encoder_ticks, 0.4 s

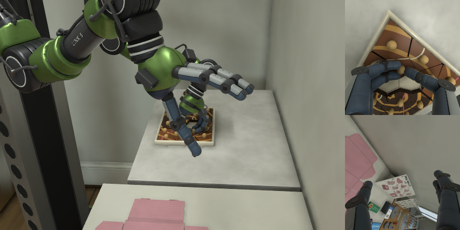R joints 1 34 92 0 -108 -1, 775 -233 417, 85 -1 -53, 53 1 85, 126, tips 0 -75 146, 12 74 147, -12 74 147. L joints 18 1 78 26 -108 44, 407 282 17, 1 3 -100, -50 -87 -3, 5, tips 0 12 129, 12 -12 131, -12 -10 131. Torso joints 795. Base. Camera 1006 -660 687, -52 71 -47, 82 57 -4
2060,2433,3094,2044,822,2037,126,0,-75,146,12,74,147,-12,74,147,2251,2062,2938,2339,818,2548,5,0,12,129,12,-12,131,-12,-10,131,795,0,0,2048

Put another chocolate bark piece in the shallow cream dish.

2060,2433,3096,2044,821,2037,126,0,-75,146,12,74,147,-12,74,147,2254,2051,2989,2346,783,2567,12,0,15,129,12,-15,131,-12,-13,131,795,0,0,2048
